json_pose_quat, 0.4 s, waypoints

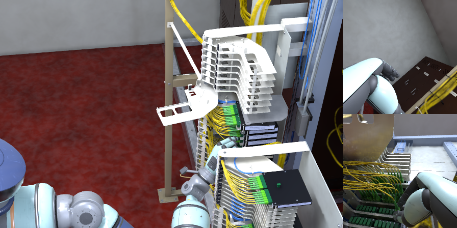R 358 -732 984, 58 -81 -2, -12 -11 99, 0, tips 14 37 124, 16 56 125, 7 45 62, -10 43 56. L 513 113 1167, 21 -98 5, -96 -22 -20, 96, tips 15 12 123, 21 -106 124, 4 -106 125, -13 -107 122. Camera -992 -296 2306, 75 -12 -65, -15 -99 1
{"right": {"position": [0.358, -0.732, 0.984], "rotation": [0.647, 0.696, 0.163, 0.265], "gripper": 0.000, "thumb": [0.014, 0.037, 0.124], "index": [0.016, 0.056, 0.125], "middle": [0.007, 0.045, 0.062], "ring": [-0.010, 0.043, 0.056]}, "left": {"position": [0.513, 0.113, 1.167], "rotation": [0.396, 0.492, -0.485, 0.606], "gripper": 0.096, "thumb": [0.015, 0.012, 0.123], "index": [0.021, -0.106, 0.124], "middle": [0.004, -0.106, 0.125], "ring": [-0.013, -0.107, 0.122]}}

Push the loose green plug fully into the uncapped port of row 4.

{"right": {"position": [0.355, -0.732, 0.984], "rotation": [0.647, 0.696, 0.164, 0.263], "thumb": [0.016, 0.047, 0.121], "index": [0.017, 0.048, 0.122], "middle": [0.007, 0.045, 0.064], "ring": [-0.010, 0.043, 0.057]}, "left": {"position": [0.513, 0.113, 1.168], "rotation": [0.396, 0.491, -0.485, 0.606]}}
